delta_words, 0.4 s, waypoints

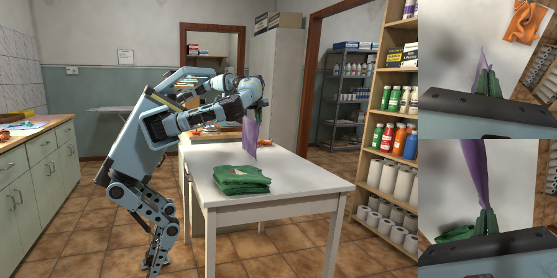R 279 219 1290, 16 99 3, 96 -17 23, 4. L 227 218 1511, 17 98 4, 96 -17 22, 5. Base. Camera 1291, 0 25 97, 100 -1 0

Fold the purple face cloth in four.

R left 32 down 27 near 8 tipnear 1 tipleft 2 close 4 L left 31 down 27 near 7 tipleft 1 open 1 B500500500
